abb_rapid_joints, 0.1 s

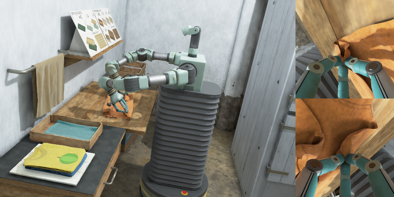R joints 92 8 -124 55 -83 115 -11, 484 -101 849, -60 0 -80, -79 -15 59, 2, tips 0 -9 147, 7 5 148, -7 5 148. L joints 81 34 -100 79 -112 129 9, 415 224 839, -64 -1 -77, 76 16 -64, 1, tips 0 7 147, 7 -6 148, -7 -7 148. Torso joints 329. Base. Camera 106 1920 1593, 9 -93 -35, -98 -14 11
T_ROB_R: MoveAbsJ [92.1,8.4,-123.5,54.6,-83.2,115.1,-11.1], vmax, fine, tool0;
T_ROB_R: g_MoveTo 1.7;
T_ROB_R: Set_thumb [0.0,-8.6,147.3];
T_ROB_R: Set_index [7.3,5.3,148.3];
T_ROB_R: Set_middle [-7.0,5.4,148.0];
T_ROB_L: MoveAbsJ [81.3,34.1,-99.5,79.1,-112.3,128.6,8.6], vmax, fine, tool0;
T_ROB_L: g_MoveTo 1.1;
T_ROB_L: Set_thumb [0.0,6.7,146.9];
T_ROB_L: Set_index [6.9,-5.8,147.7];
T_ROB_L: Set_middle [-6.9,-7.2,147.9];
Set_torso [329.1];
Set_base [0.0,0.0,0.0];

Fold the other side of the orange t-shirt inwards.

T_ROB_R: MoveAbsJ [90.3,4.7,-126.2,45.4,-83.7,120.8,-19.0], vmax, fine, tool0;
T_ROB_R: g_MoveTo 38.3;
T_ROB_R: Set_thumb [0.0,19.6,128.4];
T_ROB_R: Set_index [-27.7,-16.2,116.4];
T_ROB_R: Set_middle [25.6,-15.2,117.3];
T_ROB_L: MoveAbsJ [81.7,32.7,-100.8,75.5,-111.9,129.5,5.6], vmax, fine, tool0;
T_ROB_L: g_MoveTo 37.4;
T_ROB_L: Set_thumb [0.0,-21.1,128.0];
T_ROB_L: Set_index [-25.7,14.2,118.1];
T_ROB_L: Set_middle [26.3,15.6,117.1];
Set_base [0.0,0.2,0.0];
